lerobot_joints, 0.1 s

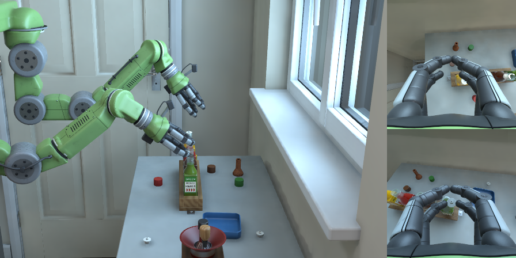R joints -32 7 49 71 21 -86 119, 643 129 202, 72 37 -58, 46 -89 0, 0, tips 18 -10 144, 18 5 142, -18 16 145, -18 -16 146. L joints 26 -3 78 58 49 -119 119, 601 410 239, 60 12 -79, 20 -98 0, 0, tips 18 6 145, 18 -7 145, -18 -24 147, -18 24 147. Torso joints 624. Base. Camera 1005 -1178 719, -24 92 -32, 97 26 1
{"right_j1.pos": -31.6, "right_j2.pos": 6.6, "right_j3.pos": 48.9, "right_j4.pos": 70.9, "right_j5.pos": 20.8, "right_j6.pos": -85.6, "right_j7.pos": 118.5, "right_grip.pos": 0, "right_thumb_x.pos": 18.4, "right_thumb_y.pos": -10.1, "right_thumb_z.pos": 143.6, "right_index_x.pos": 18.4, "right_index_y.pos": 5.5, "right_index_z.pos": 141.7, "right_middle_x.pos": -18.4, "right_middle_y.pos": 15.6, "right_middle_z.pos": 145.3, "right_ring_x.pos": -18.4, "right_ring_y.pos": -16.2, "right_ring_z.pos": 145.6, "left_j1.pos": 26.0, "left_j2.pos": -2.8, "left_j3.pos": 78.2, "left_j4.pos": 58.1, "left_j5.pos": 49.0, "left_j6.pos": -118.7, "left_j7.pos": 119.4, "left_grip.pos": 0, "left_thumb_x.pos": 18.4, "left_thumb_y.pos": 6.0, "left_thumb_z.pos": 145.4, "left_index_x.pos": 18.4, "left_index_y.pos": -7.1, "left_index_z.pos": 145.2, "left_middle_x.pos": -18.4, "left_middle_y.pos": -24.2, "left_middle_z.pos": 146.7, "left_ring_x.pos": -18.4, "left_ring_y.pos": 24.3, "left_ring_z.pos": 146.7, "t1.pos": 624.4, "forward.pos": 0.0, "left.pos": 0.0, "turn_left.pos": 0.0}

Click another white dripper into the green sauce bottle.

{"right_j1.pos": -32.8, "right_j2.pos": 7.2, "right_j3.pos": 48.8, "right_j4.pos": 70.2, "right_j5.pos": 20.6, "right_j6.pos": -85.5, "right_j7.pos": 118.9, "right_grip.pos": 0, "right_thumb_x.pos": 18.4, "right_thumb_y.pos": -10.0, "right_thumb_z.pos": 143.5, "right_index_x.pos": 18.4, "right_index_y.pos": 5.0, "right_index_z.pos": 141.5, "right_middle_x.pos": -18.4, "right_middle_y.pos": 5.2, "right_middle_z.pos": 141.5, "right_ring_x.pos": -18.4, "right_ring_y.pos": -5.1, "right_ring_z.pos": 141.8, "left_j1.pos": 26.0, "left_j2.pos": -2.8, "left_j3.pos": 78.2, "left_j4.pos": 58.1, "left_j5.pos": 49.0, "left_j6.pos": -118.8, "left_j7.pos": 119.4, "left_grip.pos": 0, "left_thumb_x.pos": 18.6, "left_thumb_y.pos": 3.7, "left_thumb_z.pos": 144.3, "left_index_x.pos": 18.4, "left_index_y.pos": -4.7, "left_index_z.pos": 144.0, "left_middle_x.pos": -18.4, "left_middle_y.pos": -23.5, "left_middle_z.pos": 146.8, "left_ring_x.pos": -18.4, "left_ring_y.pos": 23.9, "left_ring_z.pos": 146.4, "t1.pos": 624.3, "forward.pos": 0.0, "left.pos": 0.0, "turn_left.pos": 0.0}
